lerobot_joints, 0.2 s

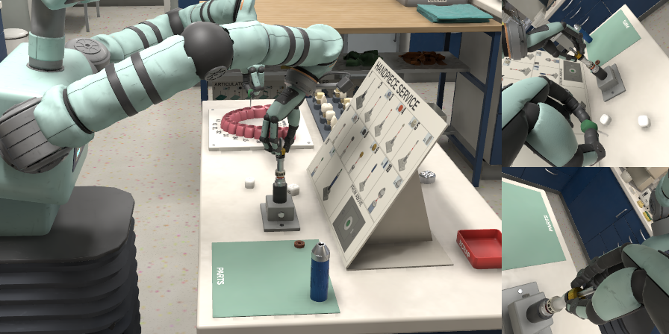R joints 126 27 -114 59 -98 148 -47, 498 -80 148, 0 0 -100, -85 -53 0, 10, tips 13 29 105, 21 51 105, 5 51 106. L joints 85 71 -46 113 131 -84 18, 455 130 185, 0 0 -100, -34 94 0, 4, tips 15 -27 90, 16 -48 92, 5 -38 54. Torso joints 209. Base. Camera 367 -1280 642, 6 91 -40, 100 -6 0
{"right_j1.pos": 126.5, "right_j2.pos": 27.0, "right_j3.pos": -113.7, "right_j4.pos": 59.5, "right_j5.pos": -97.7, "right_j6.pos": 148.4, "right_j7.pos": -46.5, "right_grip.pos": 12, "right_thumb_x.pos": 12.9, "right_thumb_y.pos": 28.5, "right_thumb_z.pos": 104.5, "right_index_x.pos": 20.8, "right_index_y.pos": 51.0, "right_index_z.pos": 105.4, "right_middle_x.pos": 4.7, "right_middle_y.pos": 51.1, "right_middle_z.pos": 105.5, "left_j1.pos": 84.6, "left_j2.pos": 71.2, "left_j3.pos": -46.1, "left_j4.pos": 113.5, "left_j5.pos": 131.3, "left_j6.pos": -83.7, "left_j7.pos": 18.1, "left_grip.pos": 4, "left_thumb_x.pos": 14.9, "left_thumb_y.pos": -26.8, "left_thumb_z.pos": 90.1, "left_index_x.pos": 15.7, "left_index_y.pos": -48.0, "left_index_z.pos": 91.5, "left_middle_x.pos": 5.4, "left_middle_y.pos": -37.8, "left_middle_z.pos": 54.1, "t1.pos": 209.4, "forward.pos": 0.0, "left.pos": 0.0, "turn_left.pos": 0.0}

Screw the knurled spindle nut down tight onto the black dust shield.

{"right_j1.pos": 118.5, "right_j2.pos": 33.0, "right_j3.pos": -101.0, "right_j4.pos": 58.5, "right_j5.pos": -92.3, "right_j6.pos": 144.8, "right_j7.pos": -14.3, "right_grip.pos": 0, "right_thumb_x.pos": 14.2, "right_thumb_y.pos": 44.0, "right_thumb_z.pos": 99.0, "right_index_x.pos": 18.6, "right_index_y.pos": 43.5, "right_index_z.pos": 102.3, "right_middle_x.pos": 4.6, "right_middle_y.pos": 43.7, "right_middle_z.pos": 102.4, "left_j1.pos": 84.6, "left_j2.pos": 71.3, "left_j3.pos": -46.0, "left_j4.pos": 113.5, "left_j5.pos": 131.4, "left_j6.pos": -83.7, "left_j7.pos": 18.1, "left_grip.pos": 0, "left_thumb_x.pos": 15.3, "left_thumb_y.pos": -29.9, "left_thumb_z.pos": 89.1, "left_index_x.pos": 16.0, "left_index_y.pos": -43.7, "left_index_z.pos": 89.2, "left_middle_x.pos": 5.4, "left_middle_y.pos": -37.3, "left_middle_z.pos": 54.4, "t1.pos": 209.4, "forward.pos": 0.0, "left.pos": 0.1, "turn_left.pos": 0.0}
